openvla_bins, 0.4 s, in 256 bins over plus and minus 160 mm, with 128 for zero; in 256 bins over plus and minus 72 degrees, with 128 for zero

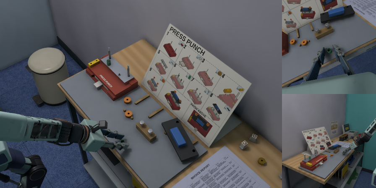R -76 175 1254, 64 22 74, 43 69 -58, 34. Base. Camera 1117, 0 -64 -76

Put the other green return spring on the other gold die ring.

128 129 129 127 128 128 27 128 128 128
